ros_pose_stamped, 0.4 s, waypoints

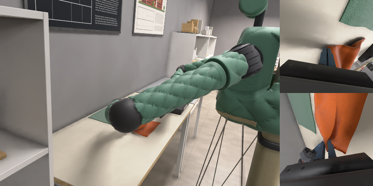R 570 100 89, 61 26 -74, -68 -30 -67, 11. L 639 184 22, -10 -52 -85, 15 -85 50, 2. Base. Camera 5 1236 618, 47 -84 -28, -86 -50 8
right_pose: {position: {x: 0.5702, y: 0.0999, z: 0.0892}, orientation: {x: -0.781, y: 0.512, z: -0.198, w: 0.298}}
right_gripper: {position: 0.0106}
left_pose: {position: {x: 0.6392, y: 0.1841, z: 0.0225}, orientation: {x: 0.960, y: 0.058, z: -0.070, w: 0.264}}
left_gripper: {position: 0.0019}
base: {forward: 0.0000, left: 0.0000, turn_left: 0.000}

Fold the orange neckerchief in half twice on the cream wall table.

right_pose: {position: {x: 0.5346, y: 0.1337, z: 0.0752}, orientation: {x: -0.748, y: 0.557, z: -0.204, w: 0.298}}
right_gripper: {position: 0.0083}
left_pose: {position: {x: 0.6392, y: 0.1842, z: 0.0222}, orientation: {x: 0.960, y: 0.058, z: -0.070, w: 0.264}}
left_gripper: {position: 0.0000}
